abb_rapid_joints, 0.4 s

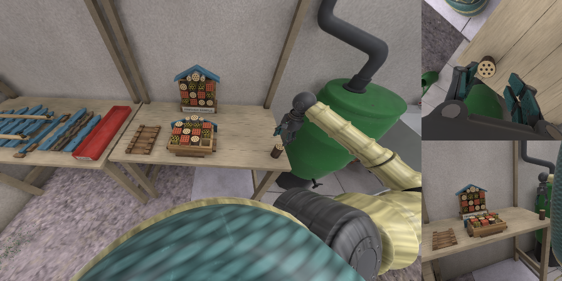R joints 136 116 51 125 -103 -103 -71, 410 -620 154, 1 0 -100, 100 -8 1, 65. Torso joints 711. Head -26 49. Camera 119 -36 736, 58 -28 -76, -44 -90 0
MoveAbsJ [136.1,116.0,51.4,125.4,-102.9,-103.5,-71.1], vmax, fine, tool0;
g_MoveTo 64.6;
Set_torso [711.5];
Set_head [-26.1,49.5];

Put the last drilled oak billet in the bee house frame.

MoveAbsJ [128.0,116.2,54.4,124.8,-103.5,-98.2,-73.5], vmax, fine, tool0;
Set_head [-26.0,49.5];
